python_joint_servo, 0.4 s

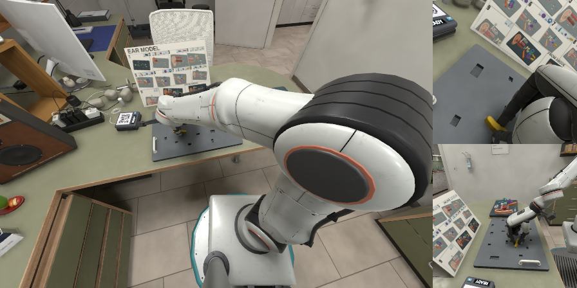R joints -46 1 123 -53 35 59, 480 344 37, 3 1 -100, 98 20 3, 0, tips 21 51 177, 23 79 178, 9 61 101, -14 57 90, -30 56 81. Torso joints 297. Camera 12 157 601, 56 0 -83, 0 -100 0
arm.servo_j([-0.798, 0.022, 2.139, -0.926, 0.609, 1.032])
arm.gripper.move(0.000)
arm.move_thumb(0.021, 0.051, 0.177)
arm.move_index(0.023, 0.079, 0.178)
arm.move_middle(0.009, 0.061, 0.101)
arm.move_ring(-0.014, 0.057, 0.090)
arm.move_little(-0.030, 0.056, 0.081)
torso.move(0.297)

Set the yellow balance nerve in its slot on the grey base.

arm.servo_j([-0.781, -0.036, 2.100, -0.835, 0.683, 0.872])
arm.move_thumb(0.022, 0.064, 0.173)
arm.move_index(0.025, 0.066, 0.174)
arm.move_middle(0.009, 0.062, 0.093)
arm.move_ring(-0.014, 0.058, 0.083)
arm.move_little(-0.030, 0.058, 0.075)
